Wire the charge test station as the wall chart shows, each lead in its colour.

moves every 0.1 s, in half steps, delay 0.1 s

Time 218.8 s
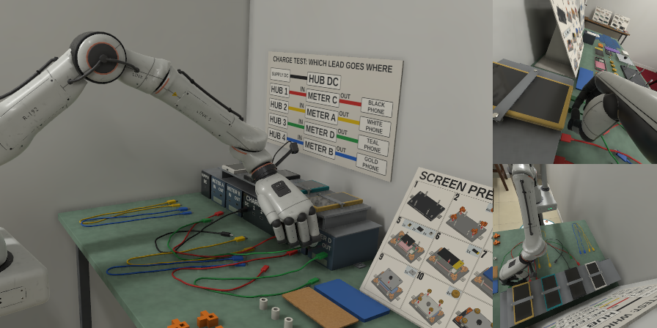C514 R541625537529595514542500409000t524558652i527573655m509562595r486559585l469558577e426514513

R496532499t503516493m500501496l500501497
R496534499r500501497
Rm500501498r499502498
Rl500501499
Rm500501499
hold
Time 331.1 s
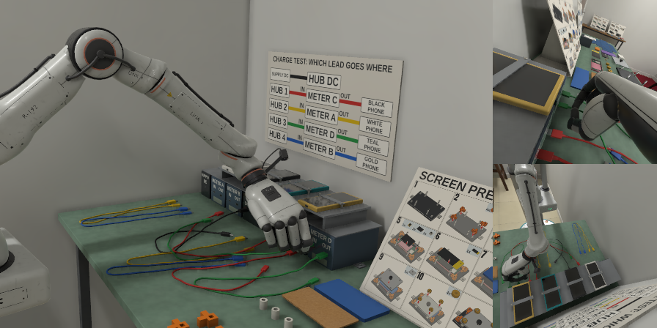C514 R536628534530595508543494410000t526559654i527574657m509564589r486561579l469559572e423512513

hold
hold
hold
hold
hold
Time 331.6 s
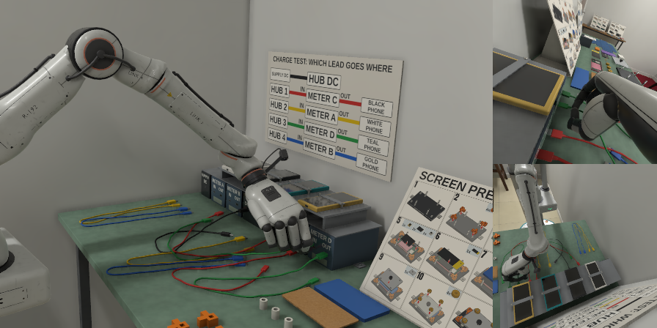C514 R536628534530595508543494410000t526559654i527574657m509564589r486561579l469559572e423512513

hold
hold
hold
hold
hold
hold
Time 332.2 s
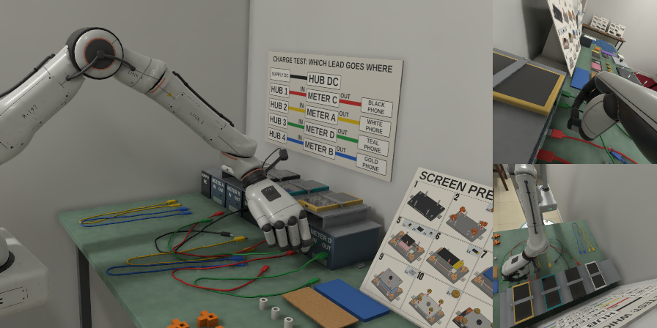C514 R536628534530595508543494410000t526559654i527574657m509564589r486561579l469559572e423512513

hold
hold
hold
hold
hold
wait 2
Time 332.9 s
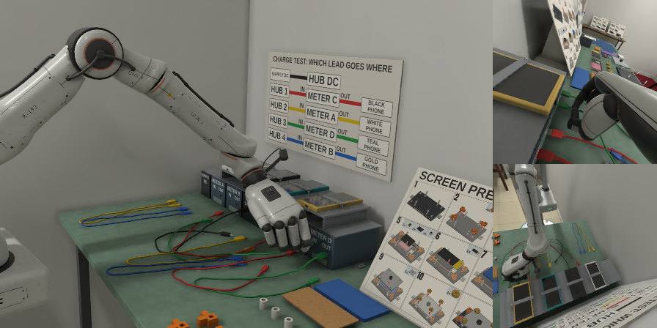C514 R536628534530595508543494410000t526559654i527574657m509564589r486561579l469559572e423512513

hold
hold
hold
hold
hold
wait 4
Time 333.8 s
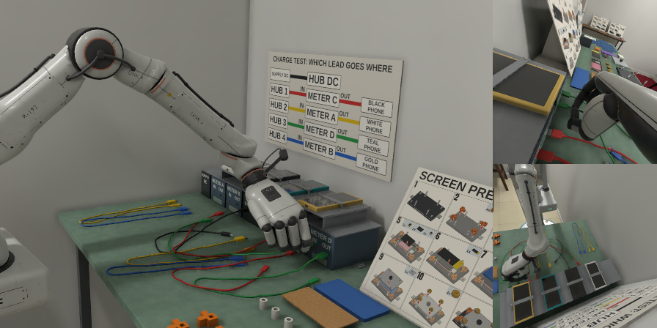C514 R536628534530595508543494410000t526559654i527574657m509564589r486561579l469559572e423512513

hold
hold
hold
hold
hold
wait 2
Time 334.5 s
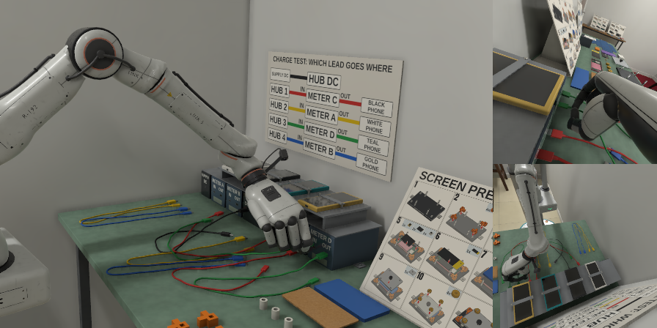C514 R536628534530595508543494410000t526559654i527574657m509564589r486561579l469559572e423512513

hold
hold
hold
hold
hold
